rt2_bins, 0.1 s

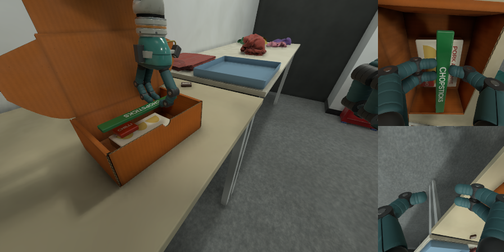R 347 -239 154, 7 14 -99, -1 99 14, 43, tips 0 -31 129, 12 29 130, -12 29 130. L 539 79 85, -7 4 -100, -64 -77 1, 17, tips 0 20 130, 12 -14 130, -12 -14 130. Base. Head 0 35. Camera 196 0 258, 82 0 -57, 0 -100 0

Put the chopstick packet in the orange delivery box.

0 128 128 128 128 128 128 168 128 128 128 128 128 128 128 128 128 128 128 118 128 128 128 251 128 128 128 128 128 128 128 128 128 128 128 128 128 128
